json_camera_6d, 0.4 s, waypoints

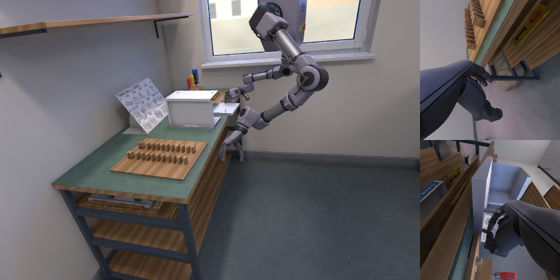R 109 -301 1783, -81 35 46, -39 26 -89, 0, tips 16 40 109, 22 55 108, 5 45 64, -12 43 57, -28 40 52. L 106 97 1076, 16 98 -11, 98 -16 -6, 65, tips 15 -6 124, 24 -87 125, 5 -87 125, -14 -86 122, -36 -87 109. Base. Camera 1417, -11 -88 -47
{"right": {"position": [0.109, -0.301, 1.783], "rotation": [0.431, 0.899, 0.072, -0.387, 0.257, -0.885], "gripper": 0.000, "thumb": [0.016, 0.040, 0.109], "index": [0.022, 0.055, 0.108], "middle": [0.005, 0.045, 0.064], "ring": [-0.012, 0.043, 0.057], "little": [-0.028, 0.040, 0.052]}, "left": {"position": [0.106, 0.097, 1.076], "rotation": [0.075, 0.095, 0.993, 0.985, -0.164, -0.059], "gripper": 0.065, "thumb": [0.015, -0.006, 0.124], "index": [0.024, -0.087, 0.125], "middle": [0.005, -0.087, 0.125], "ring": [-0.014, -0.086, 0.122], "little": [-0.036, -0.087, 0.109]}, "base": [0.000, 0.000, 0.000]}

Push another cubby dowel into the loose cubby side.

{"right": {"position": [0.110, -0.301, 1.782], "rotation": [0.424, 0.902, 0.077, -0.385, 0.257, -0.886], "gripper": 0.000, "thumb": [0.016, 0.042, 0.107], "index": [0.022, 0.055, 0.109], "middle": [0.005, 0.043, 0.071], "ring": [-0.012, 0.040, 0.063], "little": [-0.027, 0.038, 0.057]}, "left": {"position": [0.106, 0.097, 1.075], "rotation": [0.075, 0.095, 0.993, 0.985, -0.163, -0.059], "gripper": 0.065, "thumb": [0.015, -0.007, 0.124], "index": [0.024, -0.087, 0.125], "middle": [0.005, -0.087, 0.125], "ring": [-0.014, -0.087, 0.122], "little": [-0.037, -0.087, 0.109]}, "base": [0.000, 0.000, 0.000]}
